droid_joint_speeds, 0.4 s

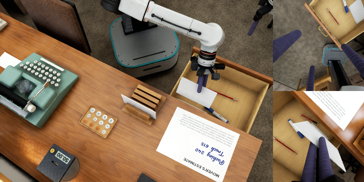R joints 107 -10 60 59 64 87 -4, 758 103 218, 47 -23 -85, 61 -61 50, 9. L joints 154 12 -6 83 15 -82 32, 637 382 392, 0 0 -100, 28 -96 0, 116. Torso joints 560. Camera 1134 -178 1184, -42 1 -91, 24 97 -10

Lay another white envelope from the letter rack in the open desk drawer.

[-0.35, -0.20, -0.31, -0.19, -0.31, -0.17, 0.32, 1.00, 0.00, 0.00, 0.00, 0.00, 0.00, 0.00, 0.00, 0.00, 0.000]
